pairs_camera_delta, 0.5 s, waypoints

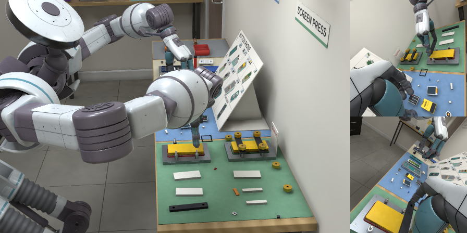R 67 53 1547, 2 90 44, -1 -44 90, 73, tips 21 -6 154, 21 121 155, 9 55 79. L 16 -142 1786, 2 89 45, -74 -30 61, 33, tips 21 -31 153, 34 -84 155, 9 -85 155. Camera 838, -2 -89 -45

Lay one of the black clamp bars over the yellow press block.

R: position x=+1 y=+20 z=+19 rotation rx=+0.1 ry=-1.8 rz=-0.6 grip=-15 thumb thumb_x=+1 thumb_y=+18 thumb_z=+3 index index_x=+0 index_y=-19 index_z=+2 middle middle_x=+0 middle_y=+0 middle_z=+0 | L: position x=+0 y=+0 z=-1 rotation rx=-0.1 ry=+0.0 rz=+0.0 grip=+1 thumb thumb_x=+0 thumb_y=+0 thumb_z=+0 index index_x=+0 index_y=+0 index_z=+0 middle middle_x=+0 middle_y=+0 middle_z=+0
